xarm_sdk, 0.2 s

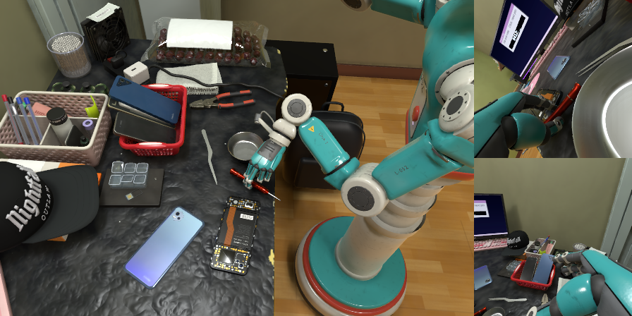R 422 -95 306, -5 79 -61, 99 10 5, 63, tips 10 -8 81, 14 69 82, 3 70 83, -8 70 80, -19 69 68. L 366 173 14, 11 27 -96, -36 -89 -30, 9, tips 11 -35 80, 14 -53 84, 4 -53 83, -7 -27 44, -14 -25 42. Camera 300 585 632, 15 -59 -80, -96 -27 2
right.set_servo_cartesian([422.2, -95.4, 306.2, 175.0, -52.2, 99.8])
right.set_gripper_position(850)
right.move_thumb(9.8, -7.6, 81.3)
right.move_index(13.9, 69.4, 82.1)
right.move_middle(2.6, 69.8, 82.7)
right.move_ring(-8.3, 70.1, 80.3)
right.move_little(-18.6, 68.6, 67.6)
left.set_servo_cartesian([365.7, 172.6, 13.5, -162.8, 0.1, -21.8])
left.set_gripper_position(118)
left.move_thumb(11.4, -34.7, 79.5)
left.move_index(13.8, -53.3, 83.9)
left.move_middle(4.2, -53.4, 83.1)
left.move_ring(-6.9, -26.7, 44.0)
left.move_little(-13.5, -24.9, 41.5)

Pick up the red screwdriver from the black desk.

right.set_servo_cartesian([422.4, -95.1, 306.3, 174.9, -52.2, 99.8])
left.set_servo_cartesian([366.2, 172.8, 4.0, -162.7, 0.2, -21.8])
left.set_gripper_position(0)
left.move_thumb(11.2, -38.0, 78.0)
left.move_index(13.8, -51.2, 83.8)
left.move_middle(4.5, -50.4, 82.7)
left.move_ring(-6.9, -26.8, 43.7)
left.move_little(-13.2, -24.8, 41.7)
